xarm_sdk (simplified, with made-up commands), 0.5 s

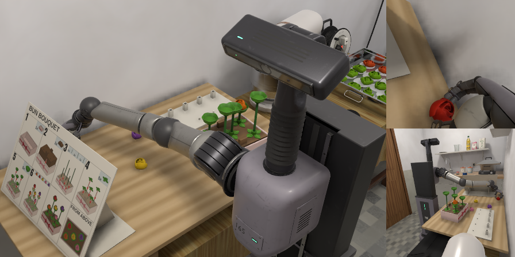R 173 -779 146, 0 1 -100, 39 -92 -1, 36, tips 12 14 104, 19 62 105, 6 63 105, -9 35 50. Base. Camera 686 454 1167, -53 -61 -59, -77 64 2
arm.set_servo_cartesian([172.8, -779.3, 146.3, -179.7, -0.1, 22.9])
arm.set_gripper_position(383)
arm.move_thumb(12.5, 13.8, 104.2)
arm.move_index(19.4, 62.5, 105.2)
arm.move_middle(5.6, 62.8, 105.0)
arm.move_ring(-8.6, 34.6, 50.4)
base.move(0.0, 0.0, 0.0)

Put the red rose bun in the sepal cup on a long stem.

arm.set_servo_cartesian([133.1, -764.3, 230.2, -179.9, 0.2, 15.5])
arm.set_gripper_position(217)
arm.move_thumb(13.5, 19.8, 104.2)
arm.move_index(19.1, 60.1, 105.0)
arm.move_middle(5.6, 60.1, 104.3)
arm.move_ring(-8.6, 35.6, 49.4)
base.move(0.0, 0.1, 0.0)
